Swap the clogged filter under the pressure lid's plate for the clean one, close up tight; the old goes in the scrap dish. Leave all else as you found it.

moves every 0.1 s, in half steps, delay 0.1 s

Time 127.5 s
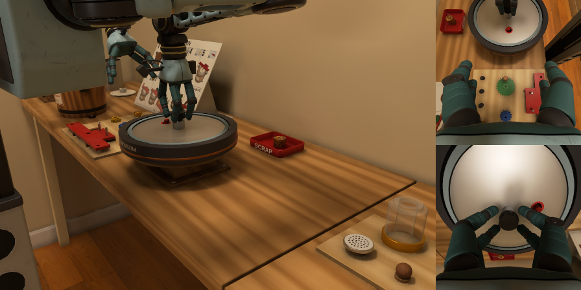C521 R474564475500600500447500585030t519477631i519523631m481523631r481477631e523493419 L439547524538574445418500443112t519566631i519434631m481434631r481566631e348518527

hold
hold
R502500497500504500500t500504500i500496500m500496500r500504500
R502500497500508500500
R502500497500510500500t500504500i500496500m500496500r500504500
R500500497500514500500t500504500i500496500m500496500r500504500
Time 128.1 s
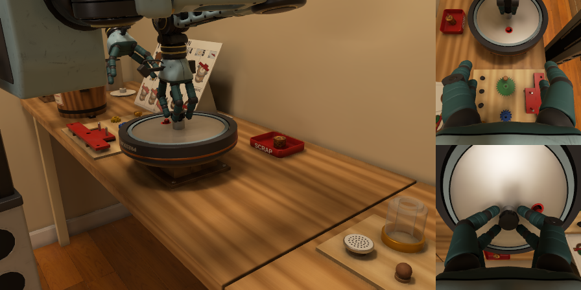C521 R474564475500600500445500583025t519480631i519521631m481521631r481480631e523493418 L439547524538574445418500443112t519566631i519434631m481434631r481566631e348518527

R500500497500528500500t500504500i500496500m500496500r500504500
R500500497500548500500t500504500i500496500m500496500r500504500
R500500497500580500500t500504500i500501500m500496500r500504500e499498502
R500500497500608500500t500504500m500501500r500499500
R500498497500628500500t500503499i500493498m500493498r500506498
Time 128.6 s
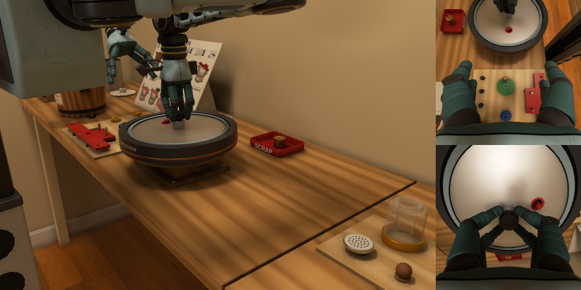C521 R474564475500600500468500595016t519485631i519517631m481517631r481485631e523493418 L439547525538574445418500443112t519566631i519434631m481434631r481566631e348518527

R500498497500638500500t500513494i500476490m500477489r500521490
R500498497501640498500t499522487i500464479m500464478r500534479
R500498497501640498500t499525485i500463476m500462474r500535476
R500498497501640498500t499524486i500465477m500464476
R500496497502640501500t499522487
